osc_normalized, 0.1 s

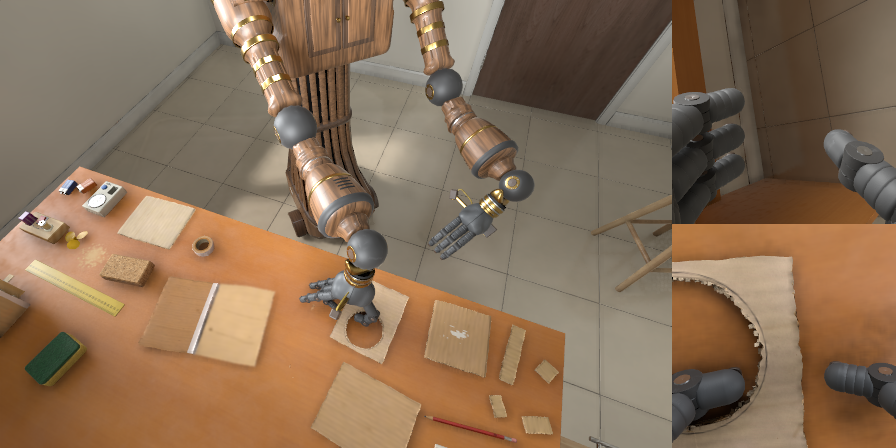R 739 -251 753, 12 -25 -96, -76 -64 7, 43, tips 0 -31 128, 23 102 129, 0 30 130, -23 102 130. L 665 68 728, 3 -71 -70, -34 65 -68, 49, tips 0 34 145, 23 -32 146, 0 -32 146, -23 -32 146. Camera 983 -353 1545, -51 19 -84, 39 92 -3

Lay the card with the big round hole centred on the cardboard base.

[-0.001, -0.001, 0.000, 0.000, 0.000, 0.000, 0.40, 0.000, 0.035, 0.003, 0.000, 0.000, 0.000, 0.000, -0.027, -0.001, 0.000, 0.000, 0.000, 0.000, -0.001, 0.000, 0.000, 0.000, 0.000, 0.22, 0.000, 0.000, 0.000, 0.000, 0.000, 0.000, 0.000, 0.000, 0.000, 0.000, 0.000, 0.000]
